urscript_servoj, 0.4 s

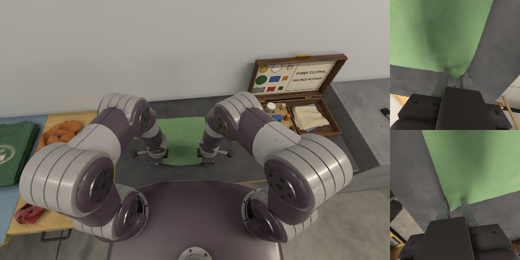R joints -30 15 81 75 -32 6 -29, 319 -56 18, 9 -1 -100, 100 0 9, 30. L joints -13 9 88 77 -74 12 -2, 318 177 19, 9 19 -98, -99 -2 -10, 30. Torso joints 836. Base. Head 0 60. Camera 9 0 834, 50 0 -87, 0 -100 0
servoj([-0.5174, 0.2584, 1.4128, 1.3062, -0.5508, 0.1056, -0.5109]) # right
rq_move(173) # right
servoj([-0.2250, 0.1510, 1.5391, 1.3407, -1.2990, 0.2142, -0.0335]) # left
rq_move(174) # left
set_torso([0.836])
set_base([0.000, 0.000, 0.0000])
set_head([-0.0006, 1.0509])

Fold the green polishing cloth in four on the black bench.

servoj([-0.5391, 0.2123, 1.4591, 1.3342, -0.5502, 0.0925, -0.4873]) # right
rq_move(149) # right
servoj([-0.1859, 0.1036, 1.5691, 1.3957, -1.3850, 0.1624, 0.0181]) # left
rq_move(150) # left
set_torso([0.838])
